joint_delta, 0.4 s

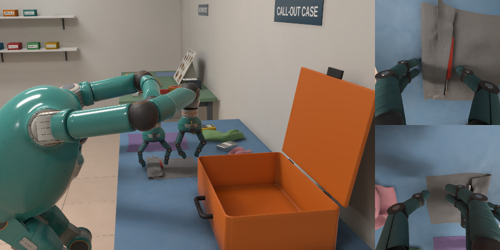R joints 122 57 -77 88 -80 93 59, 563 -126 890, 0 0 -100, -100 0 0, 30, tips 0 -24 145, 12 23 146, -12 23 147. L joints 127 40 -85 105 -81 81 92, 434 -26 827, 0 0 -100, 100 1 0, 73, tips 0 45 145, 12 -45 147, -12 -45 146. Torso joints 345. Base. Camera 346 -1591 1419, 13 95 -27, 99 -14 -1

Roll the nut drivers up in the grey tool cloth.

R500500500500500500500499t500500500i500500500m500500500 L493498496501491494501501t500500500i500499500m500499500
